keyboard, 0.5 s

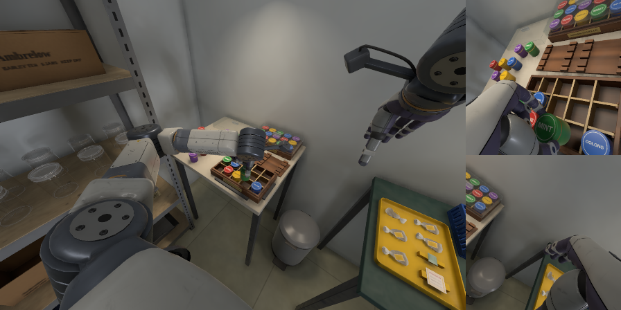R 301 209 275, 0 100 0, 64 0 77, 96, tips 15 -12 123, 21 106 124, 4 106 125, -13 107 122, -28 104 102. L 49 431 421, 0 100 0, 11 0 -99, 23, tips 15 -20 124, 15 -72 125, 7 -45 63, -10 -42 56, -22 -42 51. Base. Camera 544, 0 65 76, 100 0 0

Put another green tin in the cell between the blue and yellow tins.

L> d4 f7 s2 x15
